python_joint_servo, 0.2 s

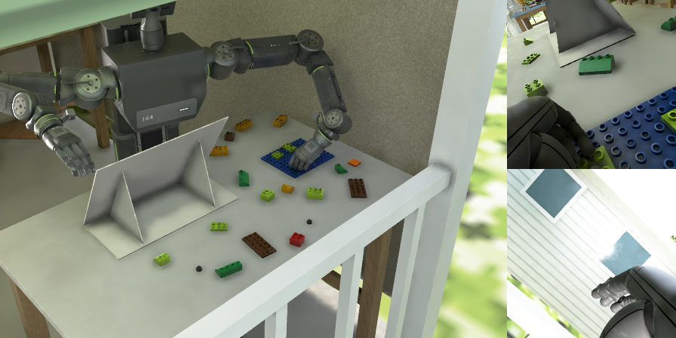R joints 42 107 -30 128 -98 29 -151, 470 -341 323, 48 13 -87, 84 22 50, 81, tips 13 -10 103, 18 89 104, 3 90 105, -11 90 102, -24 88 86. L joints 50 91 -80 104 129 -67 -76, 288 367 14, -36 -9 -93, -23 97 0, 5, tips 14 -26 90, 15 -50 90, 5 -36 62, -9 -34 55, -18 -33 49. Torso joints 672. Base. Camera 1668 -556 1077, -73 41 -55, 48 87 0
right.servo_j([0.740, 1.874, -0.530, 2.233, -1.709, 0.498, -2.640])
right.gripper.move(0.081)
right.move_thumb(0.013, -0.010, 0.103)
right.move_index(0.018, 0.089, 0.104)
right.move_middle(0.003, 0.090, 0.105)
right.move_ring(-0.011, 0.090, 0.102)
right.move_little(-0.024, 0.088, 0.086)
left.servo_j([0.865, 1.590, -1.401, 1.820, 2.257, -1.166, -1.329])
left.gripper.move(0.005)
left.move_thumb(0.014, -0.026, 0.090)
left.move_index(0.015, -0.050, 0.090)
left.move_middle(0.005, -0.036, 0.062)
left.move_ring(-0.009, -0.034, 0.055)
left.move_little(-0.018, -0.033, 0.049)
torso.move(0.672)
base.move(0.000, 0.000, 0.000)

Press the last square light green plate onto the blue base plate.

right.servo_j([0.739, 1.872, -0.526, 2.233, -1.710, 0.501, -2.639])
left.servo_j([0.852, 1.577, -1.411, 1.802, 2.255, -1.151, -1.347])
left.gripper.move(0.000)
left.move_thumb(0.015, -0.032, 0.087)
left.move_index(0.016, -0.043, 0.088)
left.move_middle(0.005, -0.036, 0.059)
left.move_ring(-0.009, -0.034, 0.053)
left.move_little(-0.017, -0.033, 0.047)
